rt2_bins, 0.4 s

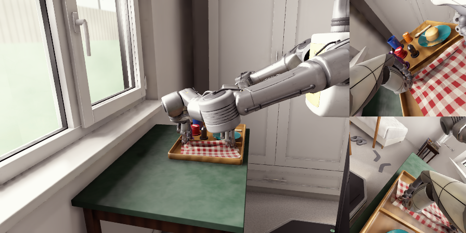R 429 5 792, 0 0 -100, 1 100 0, 0, tips 17 39 133, 25 53 135, 5 49 134, -11 47 60. L 633 2 792, -1 0 -100, 2 100 0, 0, tips 18 -48 132, 26 -60 136, 6 -56 134, -11 -47 60. Base. Camera 358 1071 1242, 27 -92 -29, -96 -27 -5

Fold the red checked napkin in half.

0 127 121 120 127 128 128 255 128 128 128 128 128 128 128 128 128 128 128 128 127 121 119 128 128 128 255 128 128 128 128 128 128 128 128 128 128 128 128 128 128 128
